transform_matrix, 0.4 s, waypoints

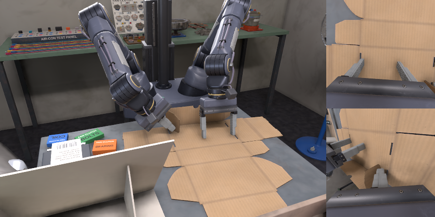R 511 -100 30, -14 64 -76, 15 -74 -66, 0. L 563 51 17, 28 -1 -96, -5 -100 0, 90. Base. Camera 1225 -288 495, -86 20 -47, 23 97 -1
right matrix: 0.979 0.152 -0.136 0.511 0.204 -0.740 0.641 -0.100 -0.003 -0.655 -0.755 0.030; gripper: 0.000
left matrix: 0.958 -0.053 0.281 0.563 -0.051 -0.999 -0.015 0.051 0.282 0.000 -0.960 0.017; gripper: 0.090
base: 0.000 0.000 0.000

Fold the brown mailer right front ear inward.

right matrix: 0.945 0.259 -0.199 0.489 0.327 -0.741 0.587 -0.069 0.004 -0.620 -0.785 0.025
left matrix: 0.963 -0.070 0.258 0.559 -0.068 -0.998 -0.018 0.051 0.259 0.000 -0.966 -0.004
